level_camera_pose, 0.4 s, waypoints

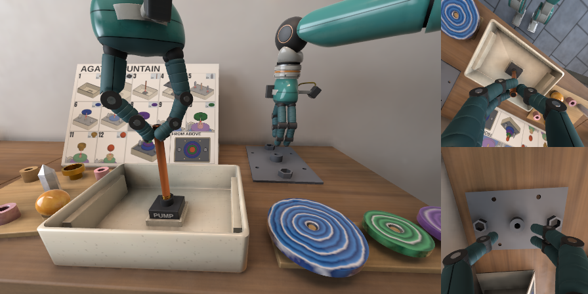R 160 135 446, 0 100 1, -6 1 -100, 54, tips 0 -36 145, 12 35 146, -12 35 146. L -84 55 217, 0 100 1, -87 1 -49, 2, tips 0 11 145, 12 -2 144, -12 -12 147. Base. Head -9 21. Camera 211, 0 35 94, 100 0 0
R540534361500600501494501400054t500500500i500500500m500500500 L479514304500600501413501451002t500500500i500500500m500500500 B500500500 E500500

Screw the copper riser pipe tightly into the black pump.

L479514304500600501413500451019t500508500i500487502m500493500
